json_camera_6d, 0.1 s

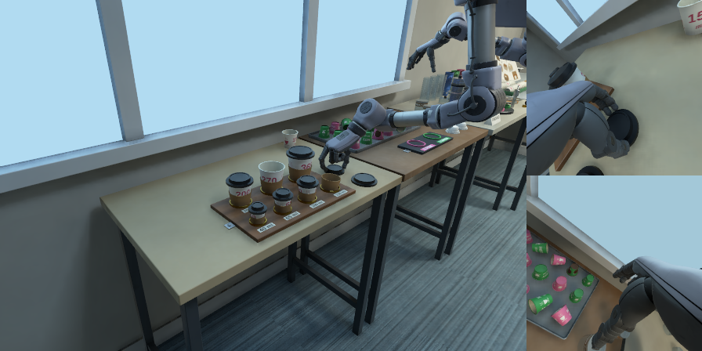R 741 -502 1571, 0 90 43, -64 -33 69, 96, tips 15 -12 123, 26 105 124, 5 106 125, -16 106 122, -40 102 103. L 255 -34 1200, 0 90 43, 98 -8 16, 57, tips 15 -11 124, 24 -84 126, 5 -83 125, -11 -40 66, -27 -38 60. Base. Camera 514, 0 -90 -44
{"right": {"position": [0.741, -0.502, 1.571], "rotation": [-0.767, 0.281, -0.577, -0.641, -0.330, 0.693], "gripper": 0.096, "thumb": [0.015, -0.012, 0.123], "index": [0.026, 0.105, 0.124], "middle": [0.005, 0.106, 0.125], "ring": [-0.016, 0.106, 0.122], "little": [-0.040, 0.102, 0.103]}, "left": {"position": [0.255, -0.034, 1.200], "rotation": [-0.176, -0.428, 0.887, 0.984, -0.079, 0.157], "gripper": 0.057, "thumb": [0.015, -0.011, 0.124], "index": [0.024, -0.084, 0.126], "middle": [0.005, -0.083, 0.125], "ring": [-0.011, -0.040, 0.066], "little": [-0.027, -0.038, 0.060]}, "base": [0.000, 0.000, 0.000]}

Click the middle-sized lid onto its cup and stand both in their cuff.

{"right": {"position": [0.741, -0.502, 1.571], "rotation": [-0.767, 0.281, -0.577, -0.641, -0.330, 0.693], "gripper": 0.096, "thumb": [0.015, -0.012, 0.123], "index": [0.026, 0.105, 0.124], "middle": [0.005, 0.106, 0.125], "ring": [-0.016, 0.106, 0.122], "little": [-0.040, 0.102, 0.103]}, "left": {"position": [0.255, -0.033, 1.200], "rotation": [-0.176, -0.428, 0.886, 0.984, -0.079, 0.157], "gripper": 0.041, "thumb": [0.015, -0.015, 0.124], "index": [0.023, -0.073, 0.126], "middle": [0.005, -0.077, 0.126], "ring": [-0.011, -0.040, 0.067], "little": [-0.027, -0.038, 0.060]}, "base": [0.000, 0.000, 0.000]}
